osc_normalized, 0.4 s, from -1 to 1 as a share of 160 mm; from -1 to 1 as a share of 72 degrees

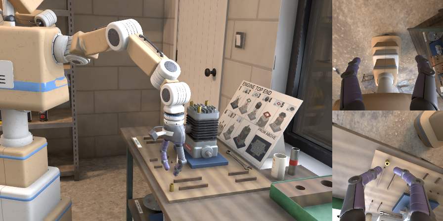R -251 -703 90, 0 0 -100, 69 72 0, 27, tips 0 -22 146, 0 21 146. L 282 -30 212, 0 0 -100, 0 -100 0, 126, tips 0 75 146, 0 -74 147. Base. Camera -1159 -833 529, 95 16 -27, 18 -98 4

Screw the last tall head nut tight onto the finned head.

[0.004, -0.006, -0.061, -0.005, -0.003, -0.048, 0.57, 0.000, 0.000, 0.000, 0.000, 0.000, 0.000, 0.000, 0.000, 0.000, 0.000, 0.000, 0.000, -1.00, 0.000, 0.000, 0.000, 0.000, 0.000, 0.000, 0.000, 0.000, 0.000]
